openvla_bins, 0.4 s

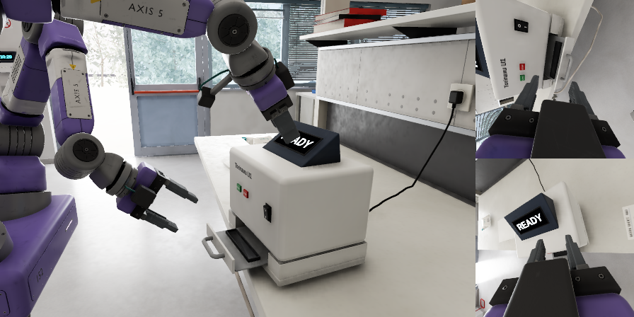R 85 -58 606, 45 57 69, 31 63 -72, 42. L -117 110 694, 74 51 45, -57 82 0, 62. Camera 441, 0 -96 -28

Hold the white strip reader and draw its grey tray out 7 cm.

126 124 124 128 127 127 255 127 122 126 128 128 128 255
